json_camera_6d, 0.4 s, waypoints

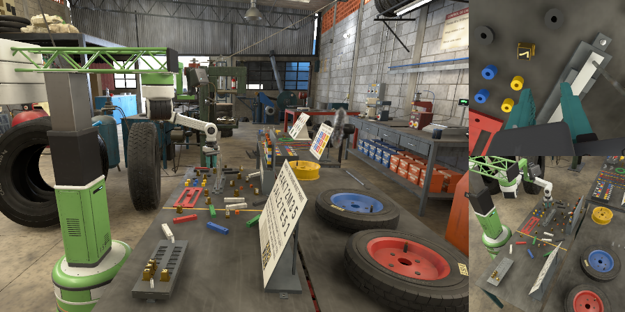R -143 59 1720, -1 97 25, 83 -13 54, 32. Base. Camera 588, 1 -97 -25
{"arm": {"position": [-0.143, 0.059, 1.720], "rotation": [-0.554, -0.211, 0.805, 0.832, -0.130, 0.539], "gripper": 0.032}, "base": [0.000, 0.000, 0.000]}

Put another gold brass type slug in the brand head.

{"arm": {"position": [-0.131, 0.044, 1.845], "rotation": [-0.887, -0.128, 0.444, 0.462, -0.220, 0.859], "gripper": 0.032}, "base": [0.000, 0.000, 0.000]}
